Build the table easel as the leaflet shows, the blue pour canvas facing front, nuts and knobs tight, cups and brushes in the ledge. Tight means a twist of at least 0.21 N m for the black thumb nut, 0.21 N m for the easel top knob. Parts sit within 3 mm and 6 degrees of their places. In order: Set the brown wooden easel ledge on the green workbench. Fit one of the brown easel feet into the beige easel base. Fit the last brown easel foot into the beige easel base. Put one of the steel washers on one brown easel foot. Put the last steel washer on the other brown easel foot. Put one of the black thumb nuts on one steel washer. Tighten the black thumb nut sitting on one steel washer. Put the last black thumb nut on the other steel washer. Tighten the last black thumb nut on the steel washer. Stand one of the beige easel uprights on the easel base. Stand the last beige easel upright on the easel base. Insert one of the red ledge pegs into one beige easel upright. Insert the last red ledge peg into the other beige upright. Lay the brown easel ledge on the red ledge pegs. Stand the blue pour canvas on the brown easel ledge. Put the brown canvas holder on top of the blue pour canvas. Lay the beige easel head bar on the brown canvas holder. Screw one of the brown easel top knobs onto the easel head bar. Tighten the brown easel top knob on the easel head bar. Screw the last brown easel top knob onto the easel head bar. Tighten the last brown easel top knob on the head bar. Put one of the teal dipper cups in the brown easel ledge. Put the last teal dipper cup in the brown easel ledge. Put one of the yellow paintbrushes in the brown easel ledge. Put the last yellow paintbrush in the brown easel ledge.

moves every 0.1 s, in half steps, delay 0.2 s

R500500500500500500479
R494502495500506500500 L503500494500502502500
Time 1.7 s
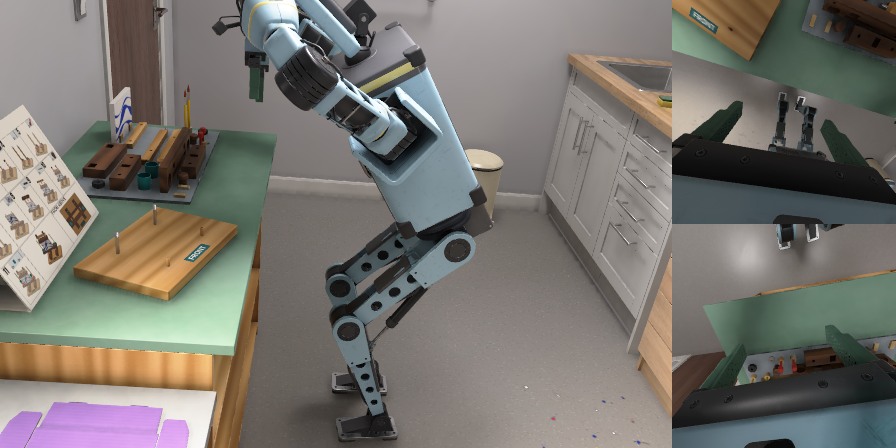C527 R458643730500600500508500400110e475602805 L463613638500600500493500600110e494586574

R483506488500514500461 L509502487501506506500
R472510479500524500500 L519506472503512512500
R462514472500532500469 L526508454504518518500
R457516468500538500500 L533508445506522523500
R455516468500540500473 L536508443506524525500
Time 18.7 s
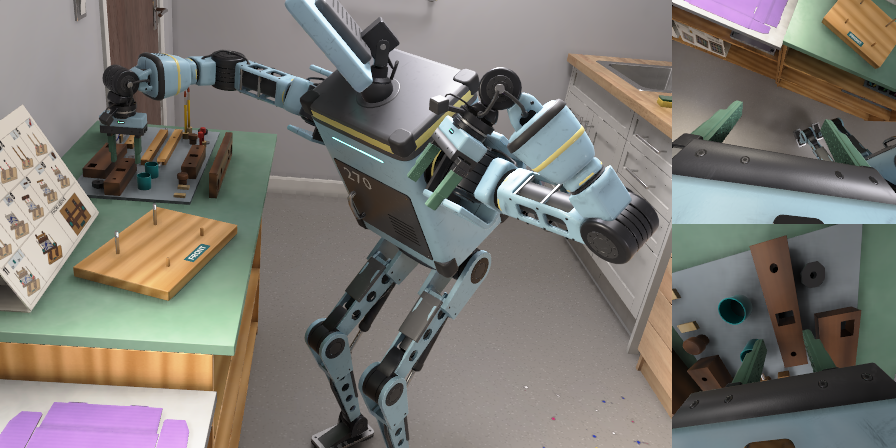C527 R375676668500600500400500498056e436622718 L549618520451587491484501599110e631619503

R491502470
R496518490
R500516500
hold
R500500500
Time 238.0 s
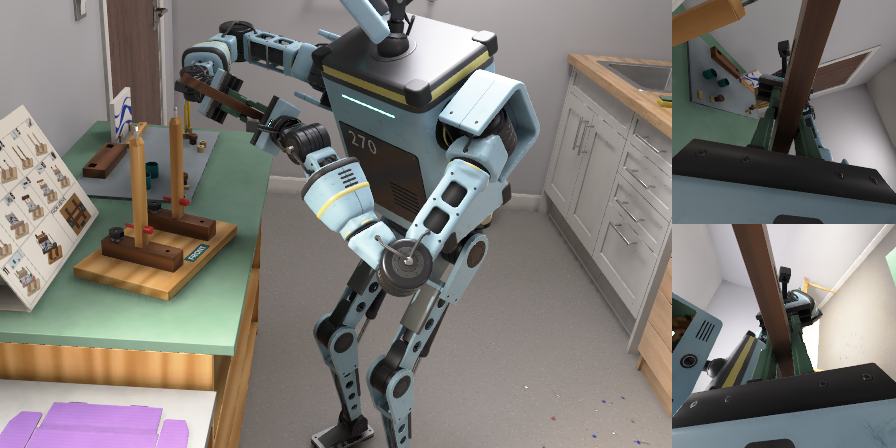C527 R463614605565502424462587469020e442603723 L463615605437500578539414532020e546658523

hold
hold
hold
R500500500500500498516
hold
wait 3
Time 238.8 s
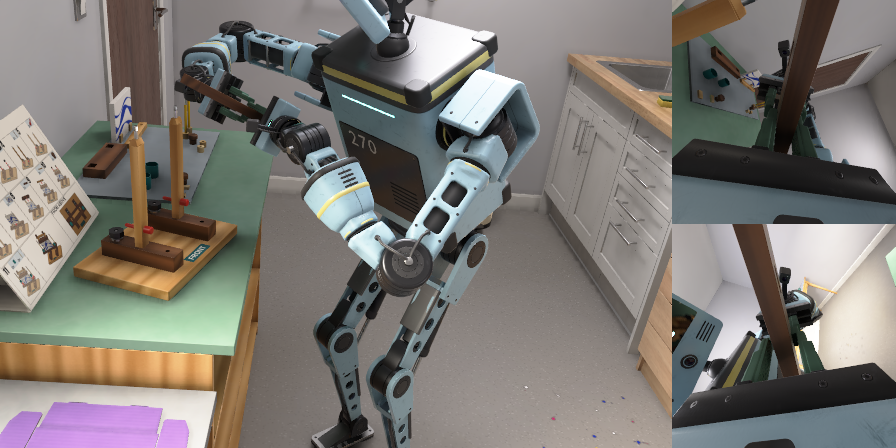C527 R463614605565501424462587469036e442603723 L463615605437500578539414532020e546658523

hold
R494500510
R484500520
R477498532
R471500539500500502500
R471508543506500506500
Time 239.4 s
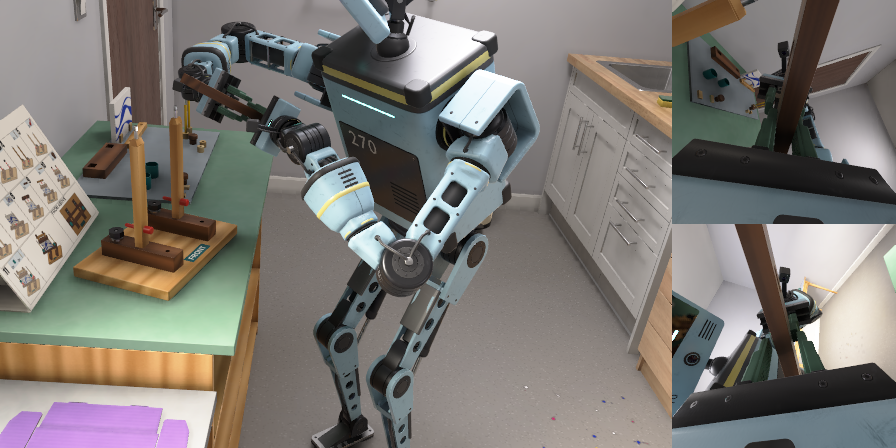C527 R460614608565501424462587469036e443604725 L463615605437500578539414532020e546658523

R473516545514498512500 L498498498
R477524544522498518500 L488496492504496498500
R479530544526500523500 L476490483508490494500
R477532546529500523500 L455484469514482490500
R477532546530500523500 L439478459520476488500
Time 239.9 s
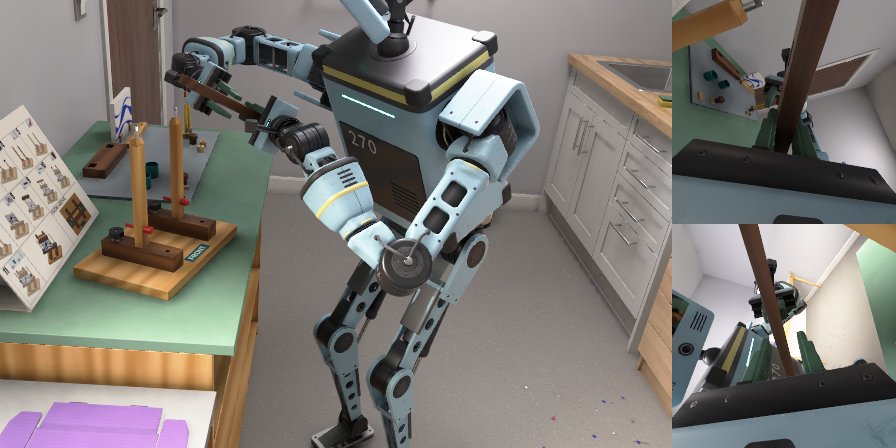C527 R453618620564517425453586479036e449607731 L461615604435500576537413531020e546658523

R477532546530500523500 L429476453522472486500
R477532546529500523500 L427474450522472486500
R477532548528500523500 L427476450522472486500
R477532548531500525500e510510504 L427476450522470486500
R477530548531498523500 L427476450522470486500
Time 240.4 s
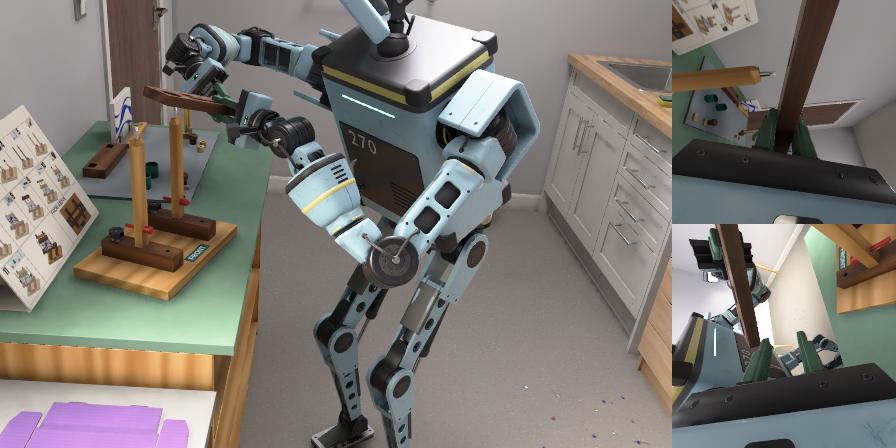C527 R446627632556550434434576501036e454609736 L444609592419496559520404521020e540660530

R475530551528498523500 L429478449522470484500
R475530551528500523500 L433480451522472486500
R477528550531500523500 L439484457520474488500
R475528551530500523500 L461502473512484492500e482492520
R475530551530500523500 L484516488
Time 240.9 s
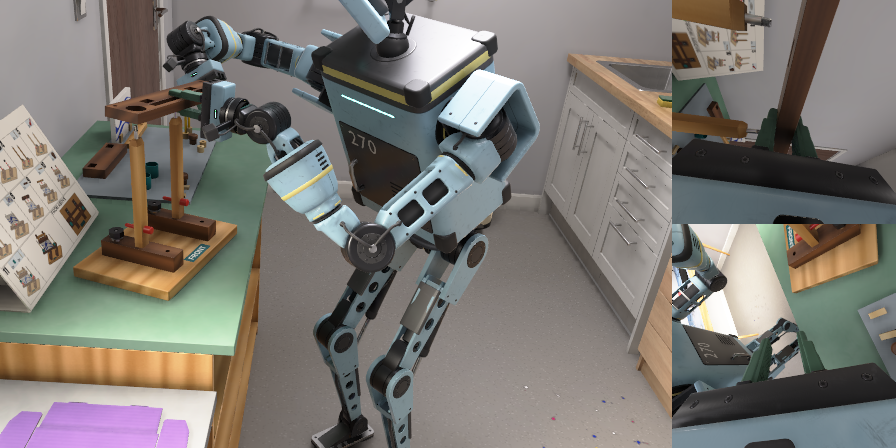C527 R439635646542576451419556519036e456611737 L425604578406499535503400504020e530658542

R475528551530500523500 L498516494
R475526551529500523500
R473526553528500523500
R473526553530500523500e508508506
R473524553531498525500e506510504 L500498502
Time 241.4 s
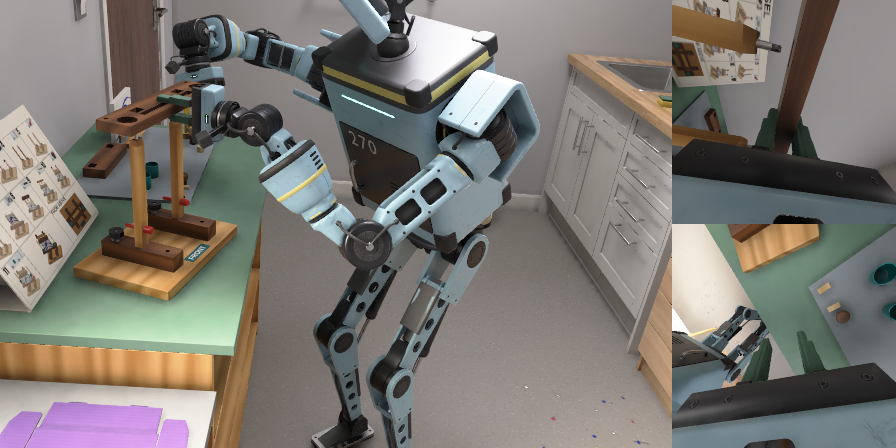C527 R432642659522594474410530531036e458611739 L422606575405500531500400501020e528658545

R475522551528498523500
R481520542524500517500
R485514530518500514500
R490506518510500508500
R498502506
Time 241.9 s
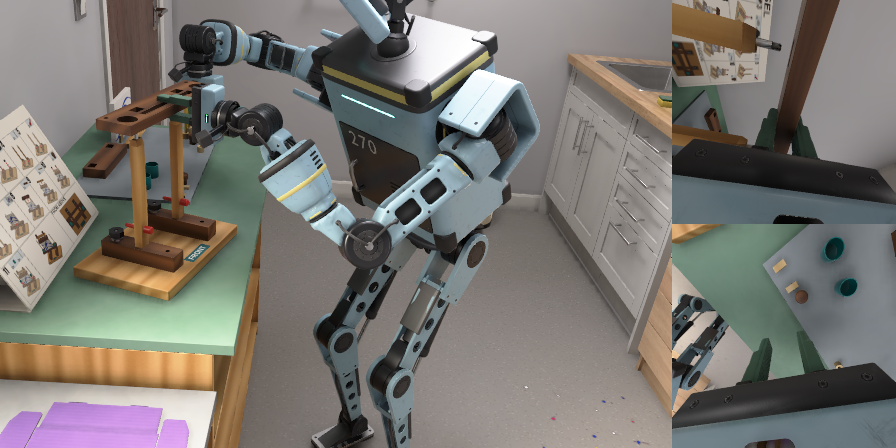C527 R425648672503600498406503534036e460612740 L422606576405500531500400501020e528658545

hold
hold
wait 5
Le502492482
Le505476452
Le509460430
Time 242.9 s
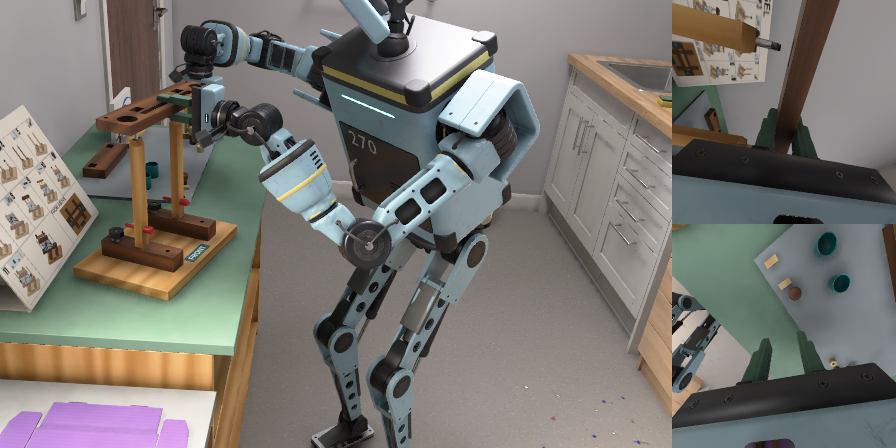C527 R424649674500600500406500534036e460612740 L422606576405500531500400501020e528658545

L500500498e508450426
Le509446430
Le507442436
L502500500e507440444
Le507438452
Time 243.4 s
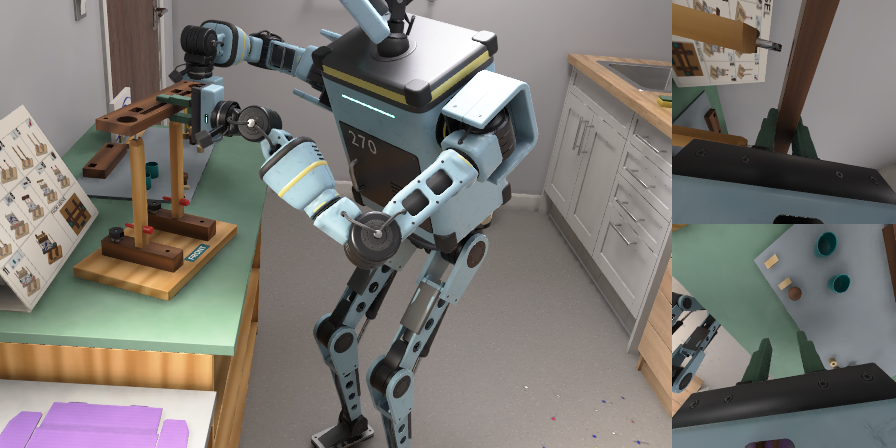C527 R424649674501600500406500534036e460612740 L422606575405500531500400501020e530648529

Le505438458
L500500500e503436462
Le503438468
Le503440474
L500500498
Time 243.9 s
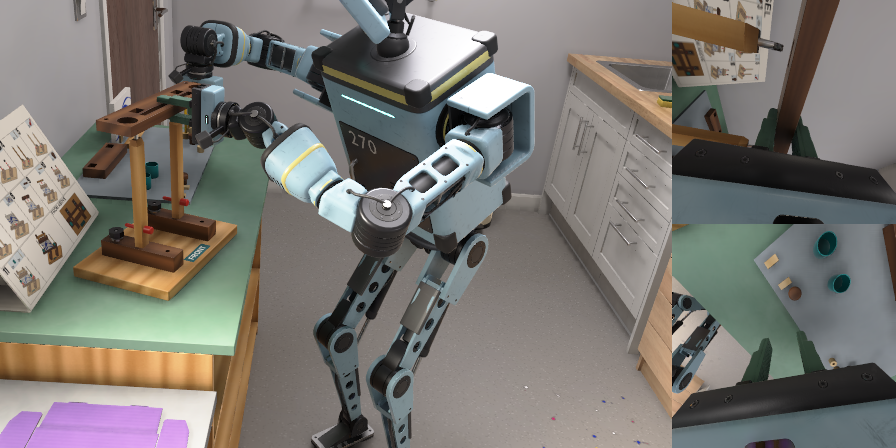C527 R424649674501600500406500534036e460612740 L422606576405500531500400501020e532632516

hold
L500500500
hold
hold
L500502500
L498506498
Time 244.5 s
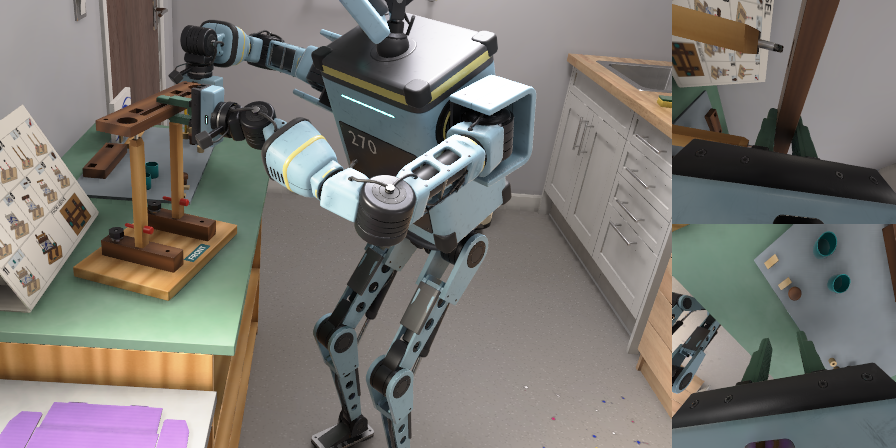C527 R424649674500600500406500534036e460612740 L422606575405500531500400501020e533624513

L496506498e500514506
L498506498e498518508
hold
L500502500
hold
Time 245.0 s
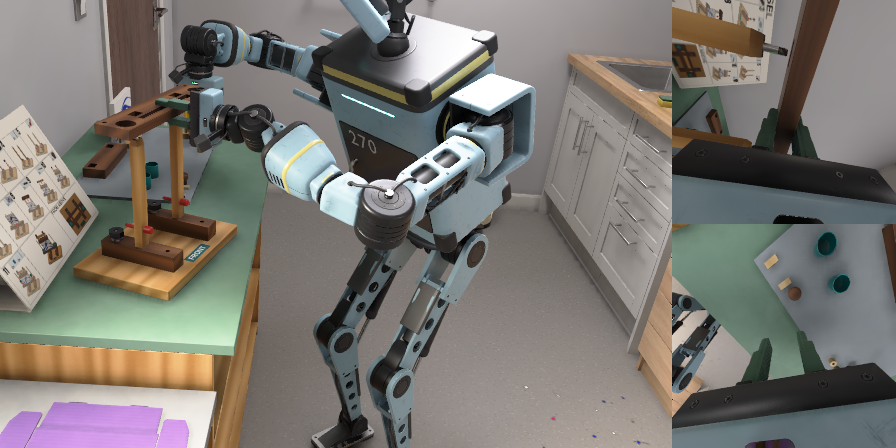C527 R424649674501600500406500534036e460612740 L421608575405500531500400501020e533627514

hold
L500510500
L500522500502498500500
L500530500
L500530500
L500526500
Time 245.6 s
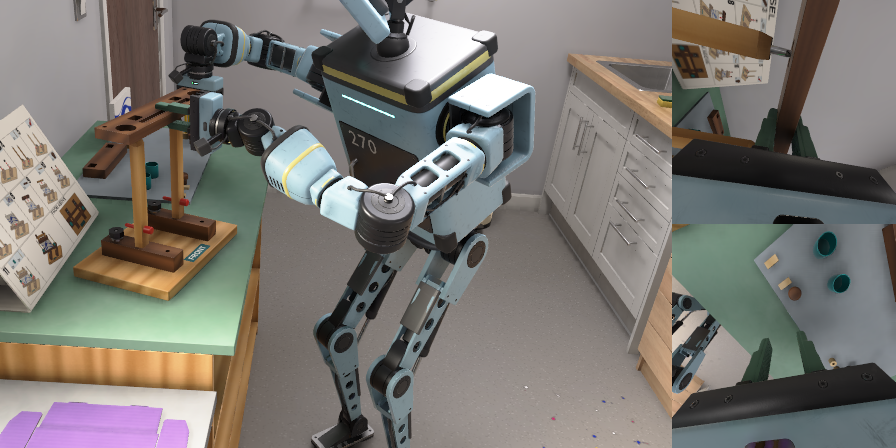C527 R424649674500600500406500534036e460612740 L421610575405500530500400500020e533630515

L500522500
L500518500
L500522500
L500530500
L500538500e508522506
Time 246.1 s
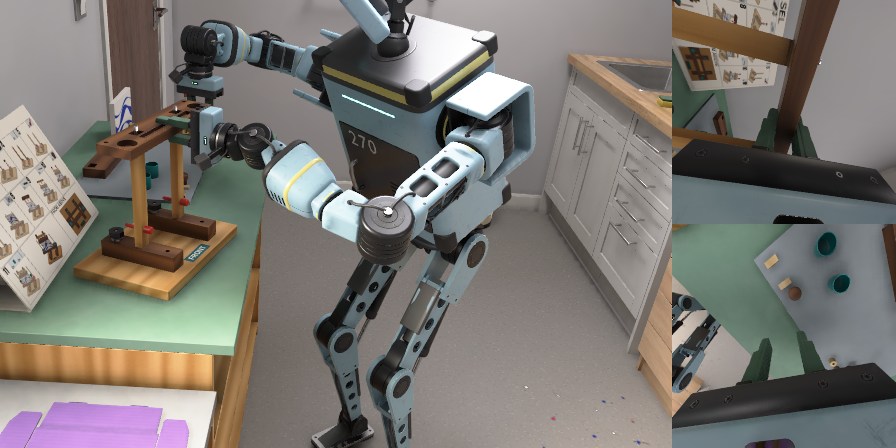C527 R424649674500600500406500534036e460612740 L421617575405500530500400500020e534636516

L500544500e510524506
L500544500e510530510
L500546502e510534512
L500544502e510532514
L500546500e510532514
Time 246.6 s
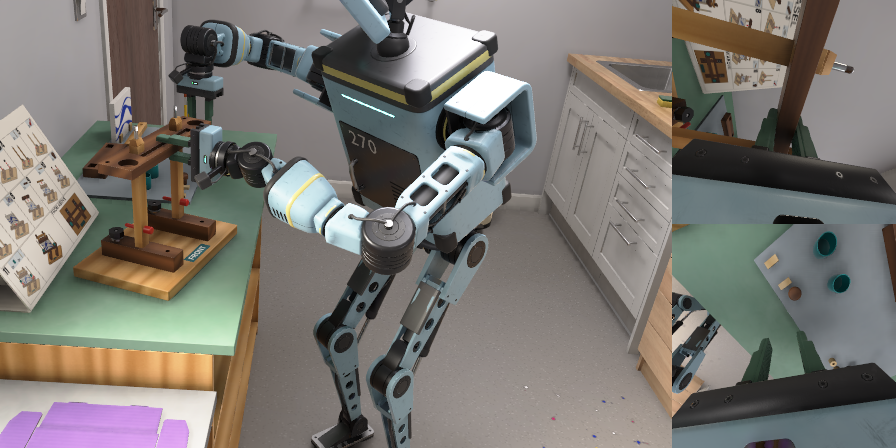C527 R424649674500600500406500534036e460612740 L421628575405500530500400500020e537643518

L500544500e512532514
L500544500500502500500e510532516
L500542500e510528516
L500544500
L500546502
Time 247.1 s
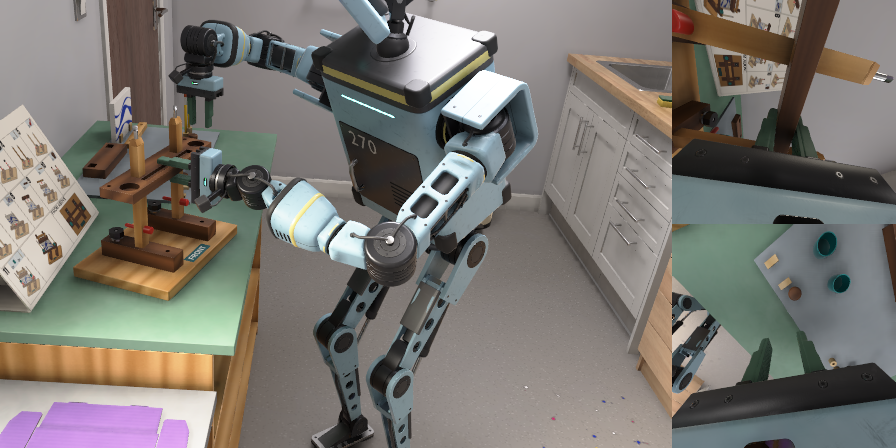C527 R424649674500600500406500534036e460612740 L421640575405500530500400500020e539651522

L500546502
L500544502
L500544500
L498544500
L498536502
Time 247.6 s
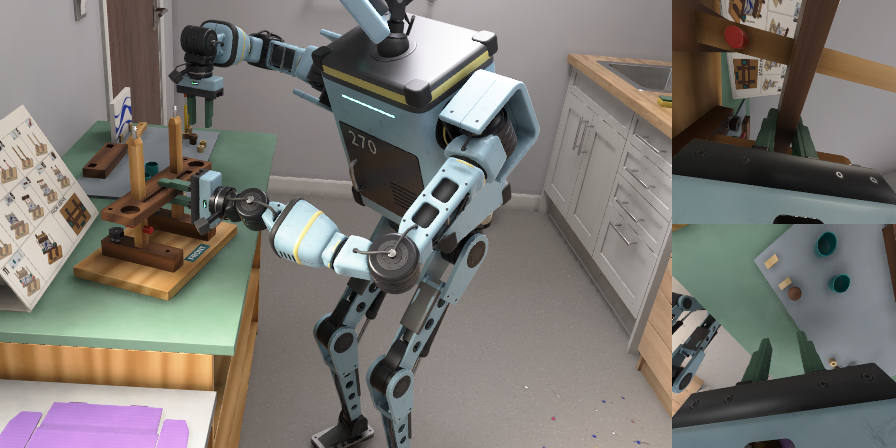C527 R424649674500600500406500534036e460612740 L421652575405500531500400500020e542659527

L500528502
R500500500 L498520502
L498514502
L498506502
hold
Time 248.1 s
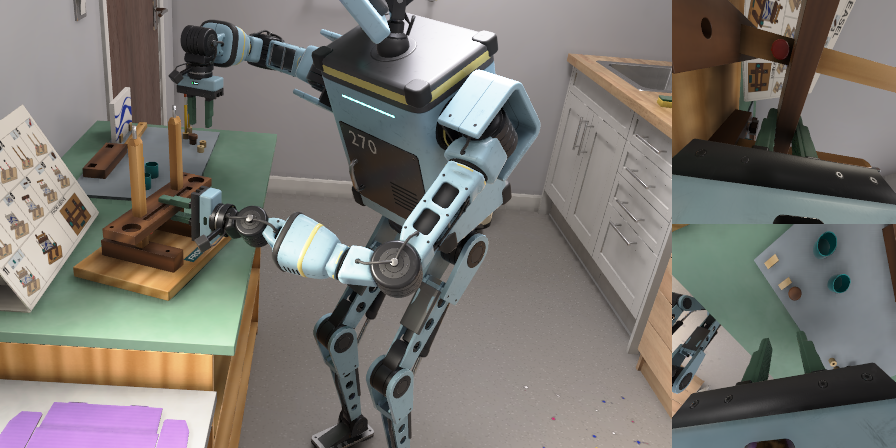C527 R424649674500600500406500534036e460612740 L421662575405500531500400500020e545664531

hold
L498504502500500498512
hold
hold
hold
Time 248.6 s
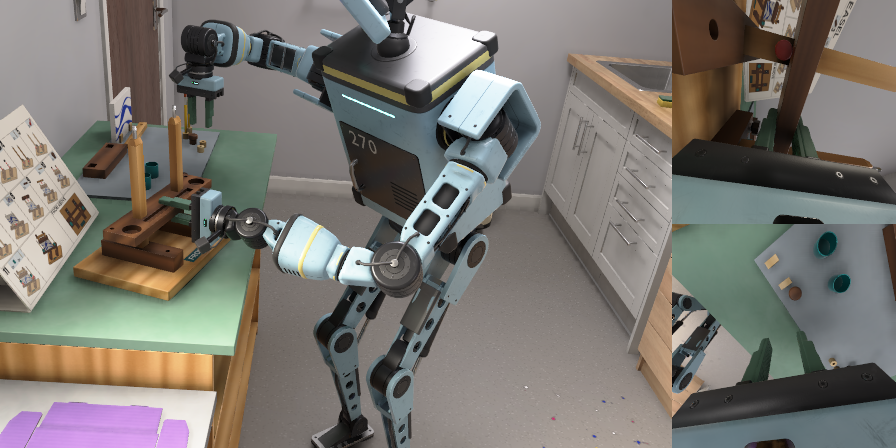C527 R425649674500600500406500534036e460612740 L421662575405500530500400500027e545665532

hold
hold
L512500494
L528500489
L550500481
L564498477
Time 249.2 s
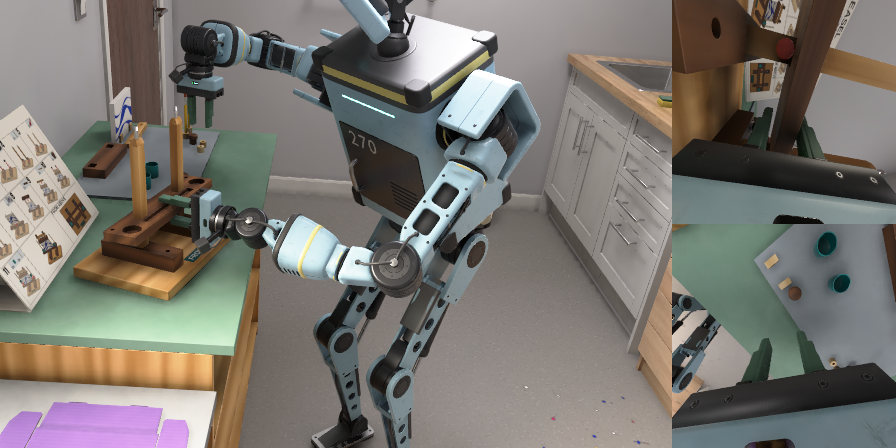C527 R424649674500600500406500534036e460612740 L421662575405501531500400500032e545665531

L571494468498502492500e555478435
L573488462494502482500e548442409
L575480452489500472500e540406393
L579478448487500466500e536380393
L581476446487502462500e536362403
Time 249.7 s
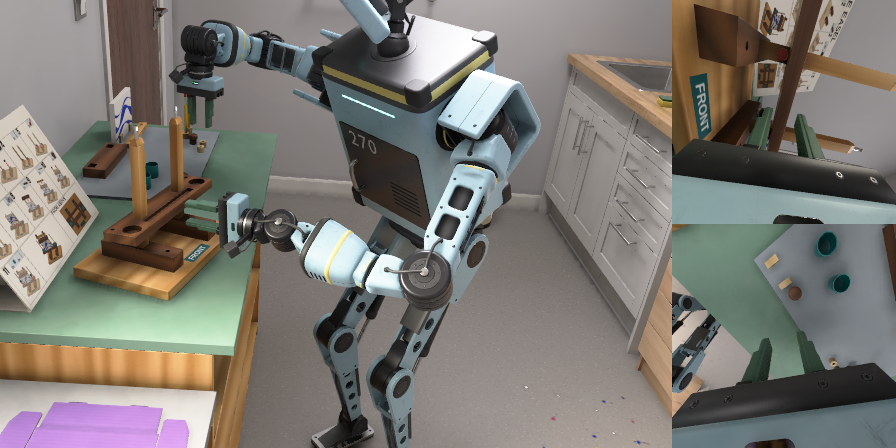C527 R425648674500600500406500534036e460612740 L438661568405507531493400502032e559661517

L583476446487502462500e540356421
L583474444485500462500
R500500500 L583474442485500460500
L583476444487502460500
L583474444487502462500
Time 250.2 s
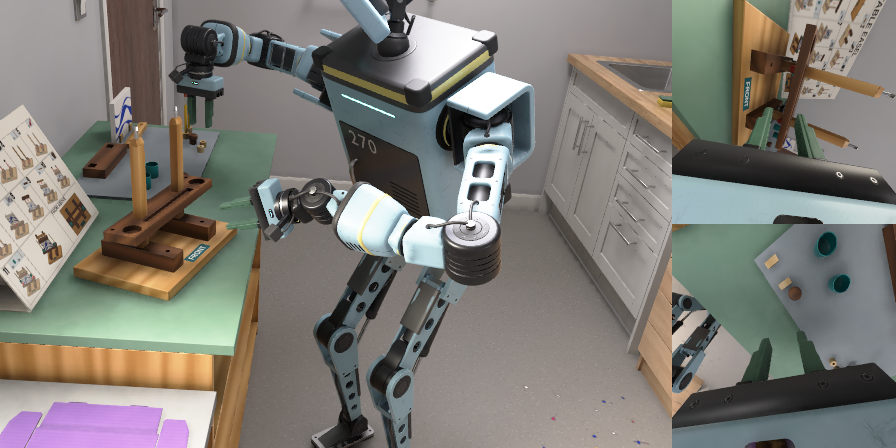C527 R424649674500600500406500534036e460612740 L460654555413540528462408513032e570627495

L585478442485500462500e558400493
L587482442485500462500e558420501
L587488442485502460500e560442503
L589492442487502460500
L591498440487502462500
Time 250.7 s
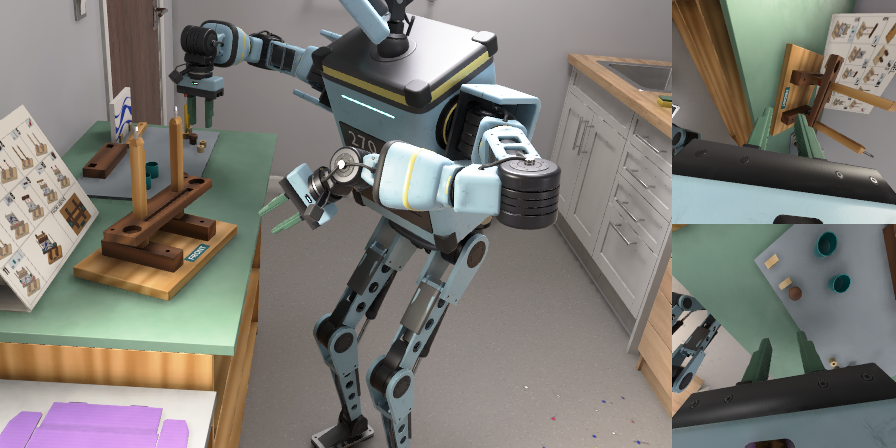C527 R425649674501600500406500534036e460613740 L483649541432570522434428523032e586600490

L591504440487502462500
L591504440485502462500
Re500500500 L593504440485500460500e542488509
L593504438487500460500e538490509
L591504438487502462500e536494509
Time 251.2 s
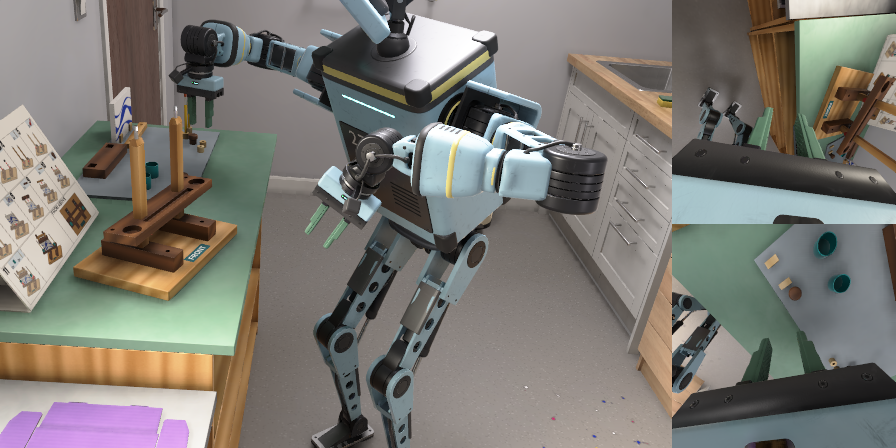C527 R425648674501600500406500534036e460612740 L508648526460591514415458531032e602595492

L589504442487502464500
L583502446487500466500
L563500459489500472500
L539500471494500482500
L518500486496500490500
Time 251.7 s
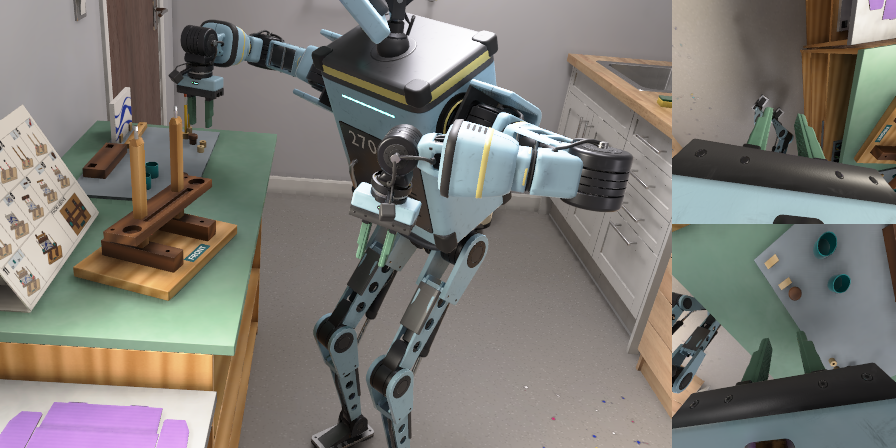C527 R425648674500600500406500534036e460612740 L532649511491600504407491534032e612594495

hold
L500500498
hold
hold
B499496500
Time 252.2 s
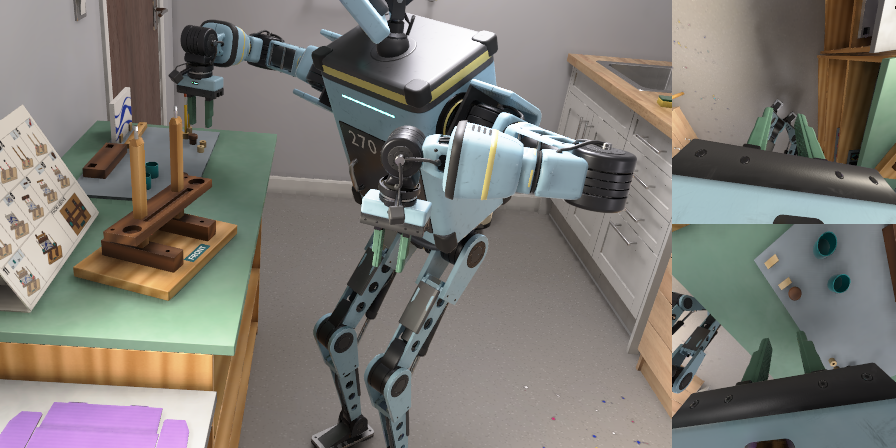C527 R424648674500600500406500534036e460612740 L537649508500600501406500534032e613595495

B499488500
B498479500
B497473500
B497470500
B497470500
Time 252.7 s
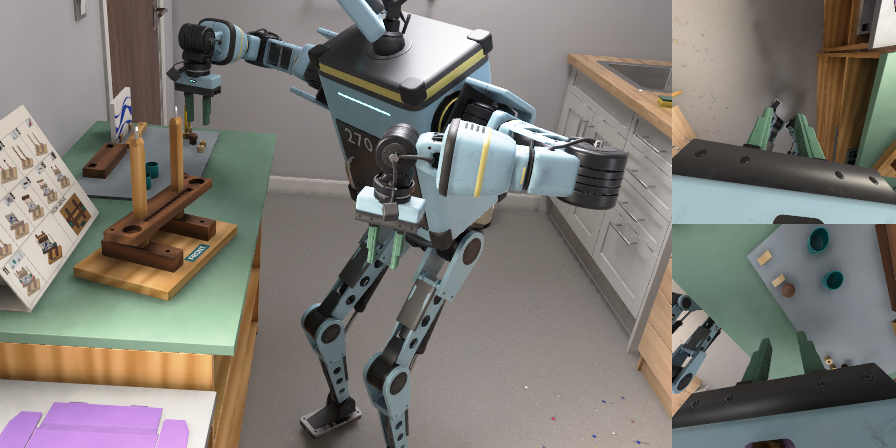C527 R421648678500600501406500534036e458612744 L534650512500600501406500534032e611595499

B497472500
B498476500
B499483500
B499492500
hold
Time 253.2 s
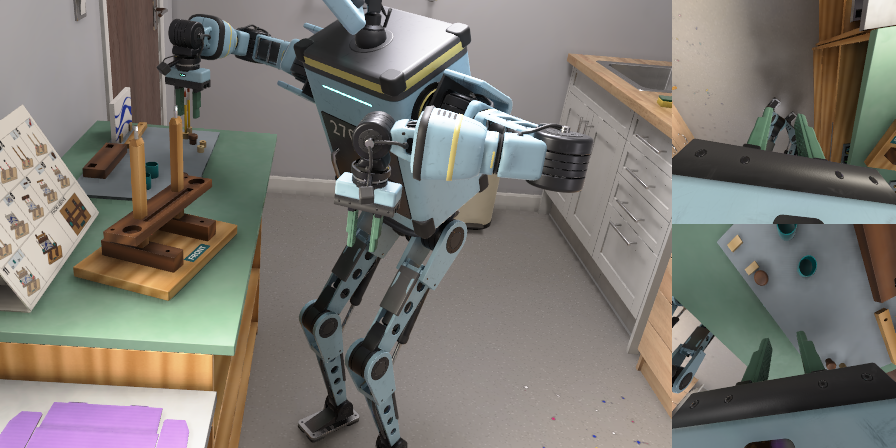C527 R413649691501600500406500534036e449612756 L526649525500600500406500534032e602595512

hold
hold
hold
hold
hold
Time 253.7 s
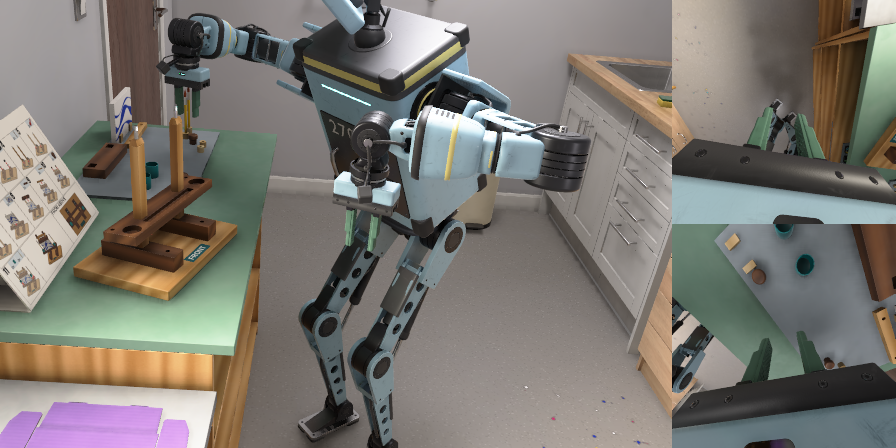C527 R413648691500600500406500534036e448612758 L526650526500600501406500534032e601595513

hold
E502502
E513513
E524524
E526526
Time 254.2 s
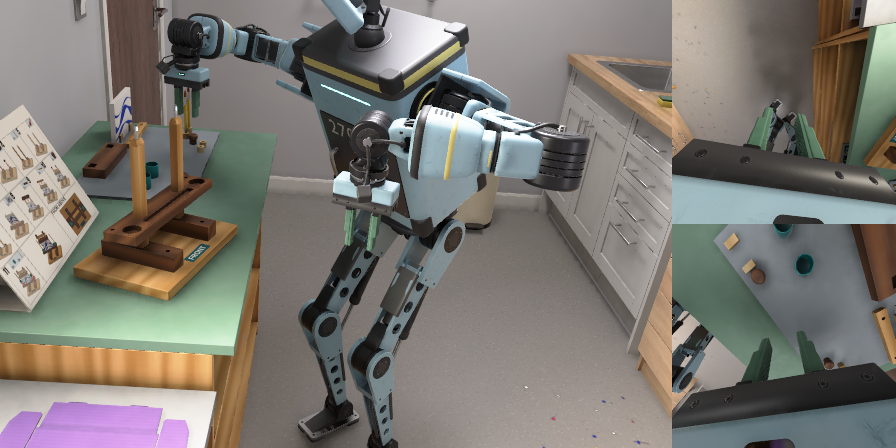C527 R412648692500600500406500534036e448612758 L525650526500600501406500534032e601595513

hold
hold
hold
hold
hold
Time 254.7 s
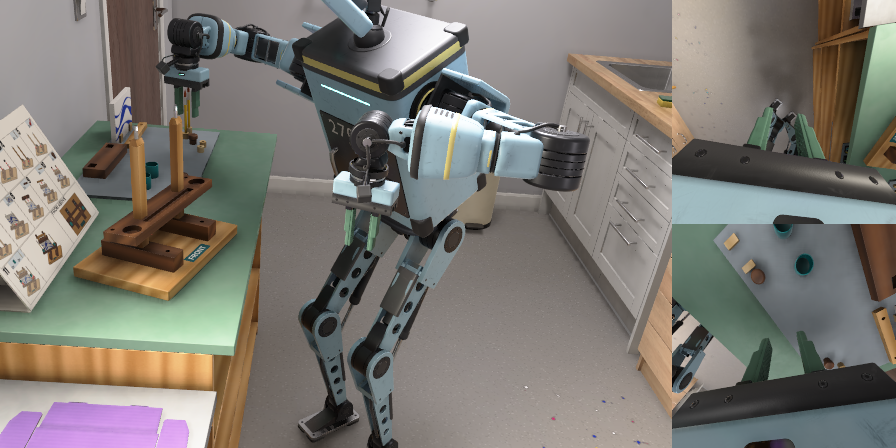C527 R412648692500600500406500534036e448612758 L525649526500600501406500534032e601595513

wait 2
R491500509500498500500
R480500518500496500497
R463500535500494500500
R446500550500492500497
R435500563500488500500
R428500570500488502500e500504498
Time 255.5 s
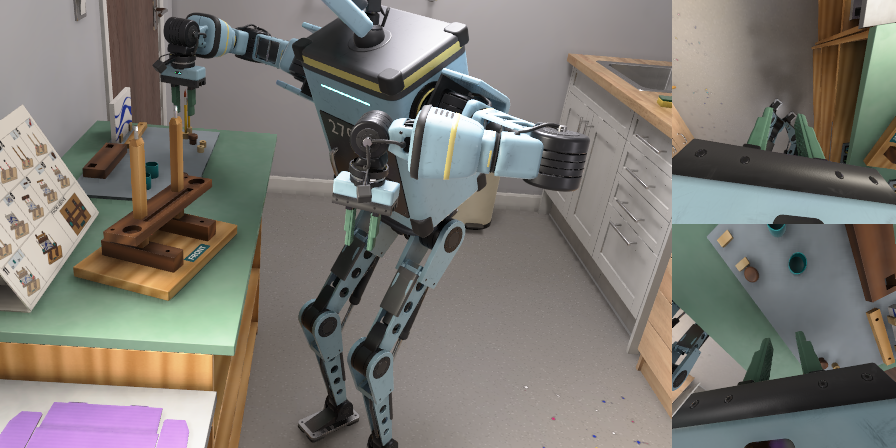C527 R408648696501600500405500532033e449613759 L525650526500600501406500534032e601595513

R426500572500488502500e494504496
R424500572500486502500
R424500572502486502500
R424500570502488502500
R424500572502488500500
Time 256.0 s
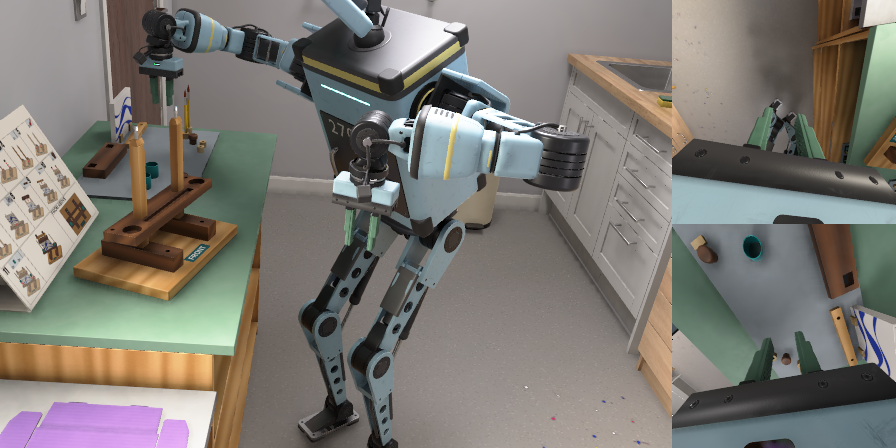C527 R389648713501600500402501521031e449613759 L525650526500600501406500534032e601595513

R422498572500486502500
R422498572500486502500
R424498570502486502500
R430498565502488502500
R435498561502490502500
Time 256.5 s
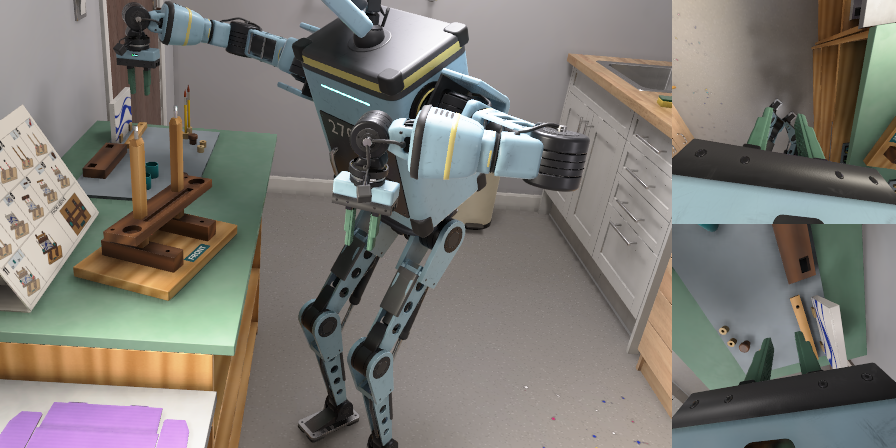C527 R368648732501600499400501509031e441608753 L525649526500600501406500534032e601595513

R441504555502490502500
R448510546502492502500
R465518529502494502500
R483522513
R496520504
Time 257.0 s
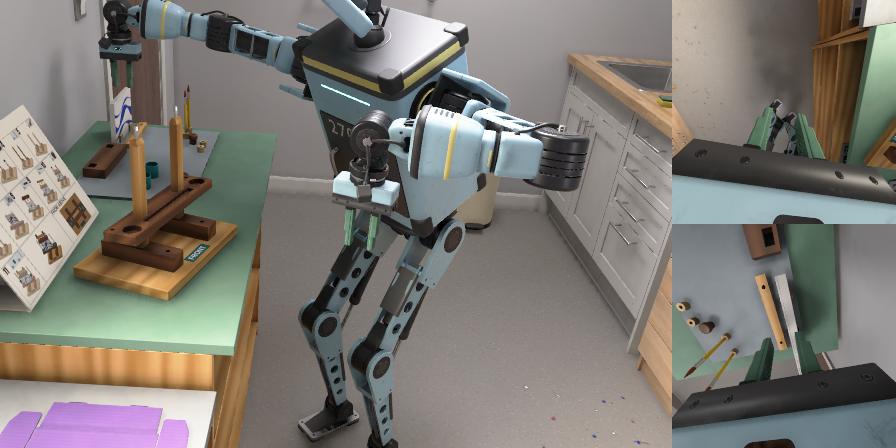C527 R352649747501600499400501499031e428602740 L525649526500600501406500534032e601595513

hold
hold
hold
hold
hold
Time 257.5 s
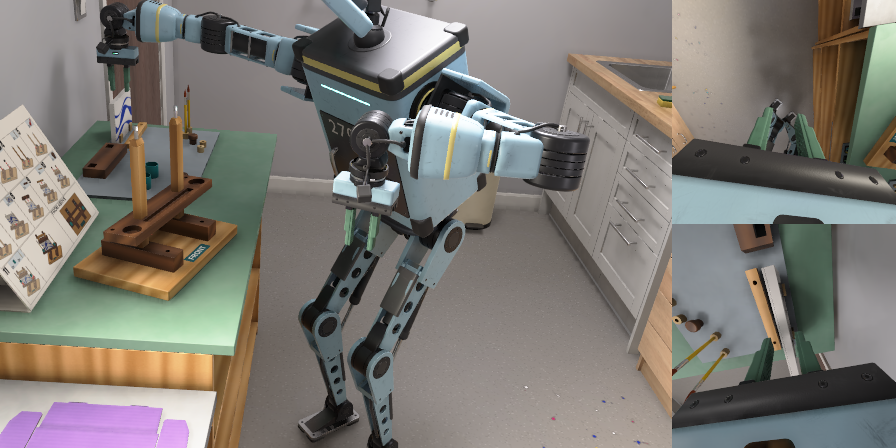C527 R350653748500600500400500498031e426602737 L525649526500600501406500534032e601595513

R498500500
R498498500
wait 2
R500502500
R500508500
R500516500
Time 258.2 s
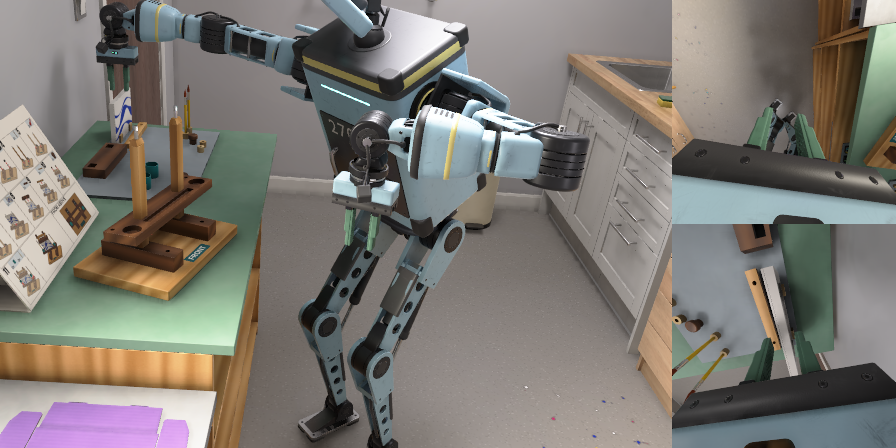C527 R349653748500600500400500498031e426602737 L525650526500600501406500534032e601595513

R500524500
R500528500
R500528502500502500500
R500526502
R500522500
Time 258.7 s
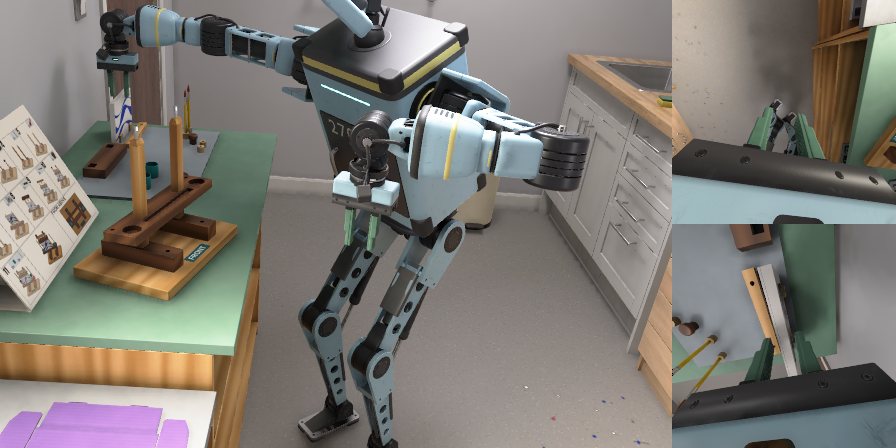C527 R349658748500600500400500498031e426604737 L525649526500600501406500534032e601595513

R500518500
R500510500
R500504500
hold
R500500500500500500493
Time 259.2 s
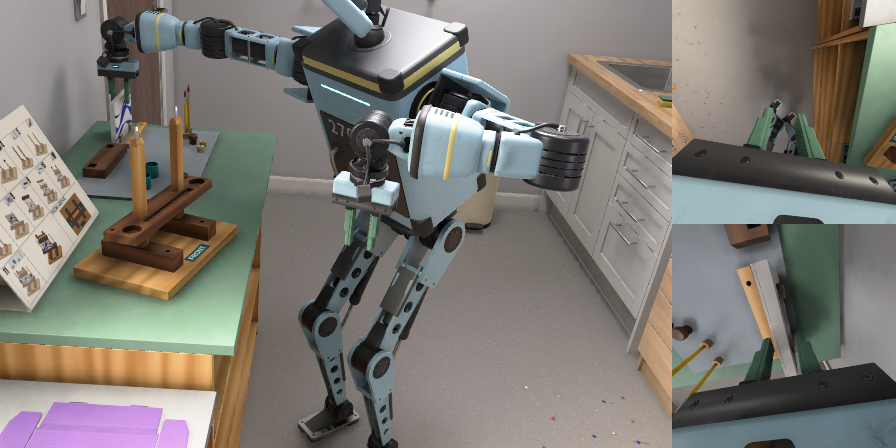C527 R349663749500600500400500499031e426605737 L525649526500600501406500534032e601595513

hold
R500500500500500500493
hold
R500500500500500500493
hold
R500500500500500500495
